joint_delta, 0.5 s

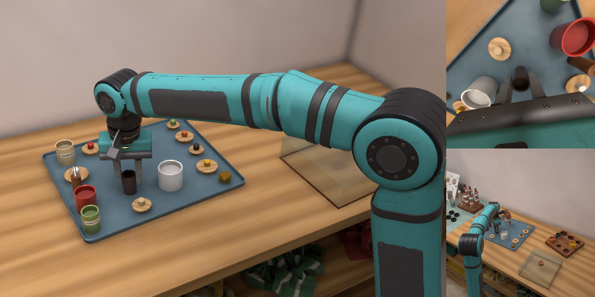R joints -50 10 96 0 74 50, 500 530 42, 0 0 -100, 0 100 0, 32. Base. Camera -353 460 748, 80 -13 -59, -13 -99 4

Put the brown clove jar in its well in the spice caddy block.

R538478445500577462468 B500500500
